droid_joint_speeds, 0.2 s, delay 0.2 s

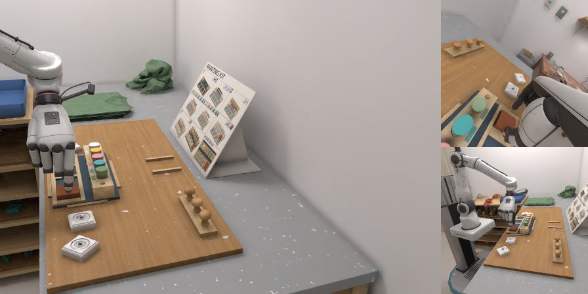R joints -19 0 123 -63 79 93, 495 9 877, 0 0 -100, 24 -97 0, 29, tips 21 32 176, 22 101 178, 9 63 93, -15 60 82, -31 58 75. Torso joints 391. Base. Camera 733 -1030 1416, 14 91 -40, 99 -14 4

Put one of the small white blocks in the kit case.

[0.54, -0.35, 0.29, 0.33, -1.18, -0.95, 0.68, 0.000, 0.000, 0.000, 0.000, 0.000, 0.000, 0.000, -0.005, 0.011, 0.003, 0.000, 0.006, 0.002, -0.013, 0.023, 0.000, 0.000, 0.000, 0.00]
